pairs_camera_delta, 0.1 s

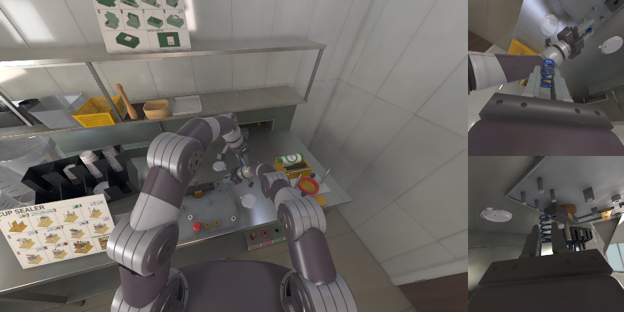R -48 142 953, -71 34 61, -28 67 -69, 23. L 43 16 718, 31 59 75, -61 -48 63, 23. Base. Camera 882, 0 -72 -69

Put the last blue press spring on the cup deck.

R: position x=+12 y=-2 z=-7 rotation rx=+0.4 ry=+0.9 rz=+0.9 grip=-23 | L: position x=+0 y=+0 z=+0 rotation rx=+0.0 ry=+0.0 rz=+0.1 grip=-23 | base forward=+0 left=+0 turn_left=+0.0
